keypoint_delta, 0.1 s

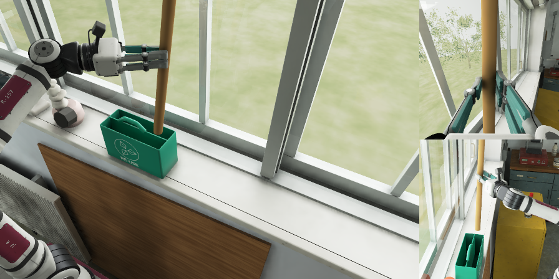R -111 396 684, 98 4 18, 18 11 -98, 26. Camera 864, 2 70 71, 100 -2 0

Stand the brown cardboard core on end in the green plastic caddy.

R465506509501484484493476534
